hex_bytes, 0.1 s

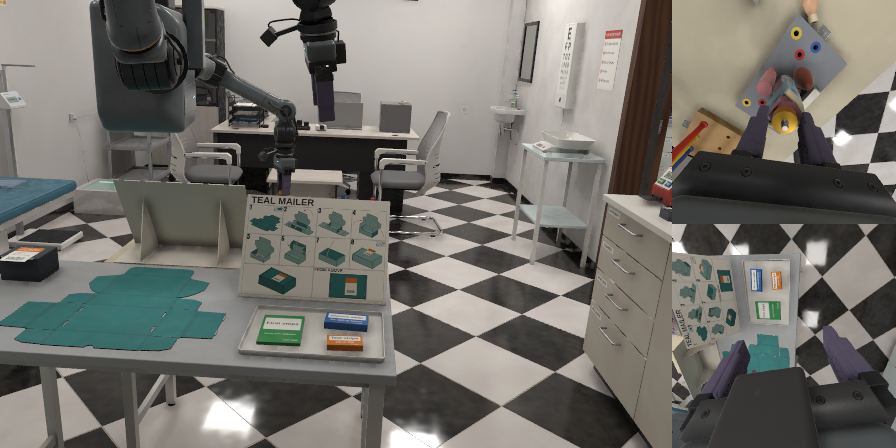R -19 100 1108, 10 97 20, 13 19 -97, 94. L -171 492 2069, 0 100 0, -42 0 91, 38. Base. Camera 681, 1 28 96, 100 -4 0

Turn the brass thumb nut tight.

8008008008008008000008028098017FF7FF69BFFD800800800
